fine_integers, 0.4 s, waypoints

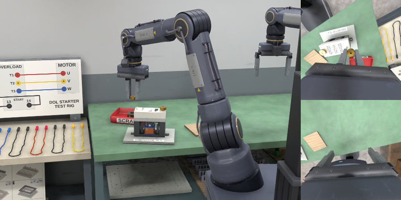R 450 -76 238, 0 0 -100, 0 -100 0, 110. L 374 478 167, 1 0 -100, 39 92 0, 23. Base. Camera -1059 454 577, 96 -3 -29, -3 -100 0
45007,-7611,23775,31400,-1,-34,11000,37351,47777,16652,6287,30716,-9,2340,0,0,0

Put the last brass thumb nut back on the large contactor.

45004,-7583,23723,31410,-1,-14,11000,36899,46368,15376,-3113,31218,10,1805,12,1,-8
